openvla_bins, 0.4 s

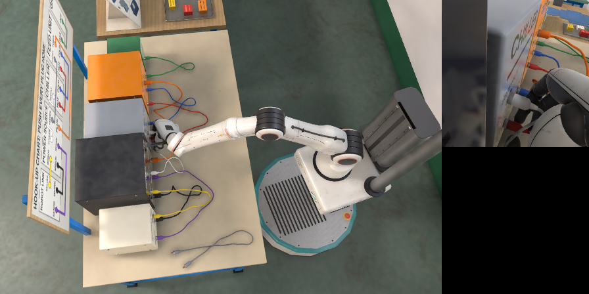R -315 -33 1780, -43 39 81, -13 -92 38, 9, tips 24 45 155, 25 89 156, 9 61 100, -14 57 91, -30 56 81. Base. Camera 1683, 3 -38 -93

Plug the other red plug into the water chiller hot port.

149 118 118 128 120 129 30 128 127 128 128 127 128 128 128 131 128 128 129 128 128 130 128 128 128
